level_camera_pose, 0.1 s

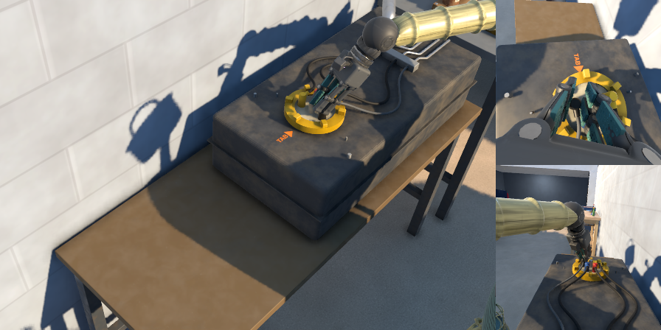R 244 1062 1216, -53 82 -21, -36 0 93, 19. Base. Camera 1349, 4 73 68, 100 -5 0
R561765554447582479464500593019 B500500500

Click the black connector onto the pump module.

R561765554447582479463500593034
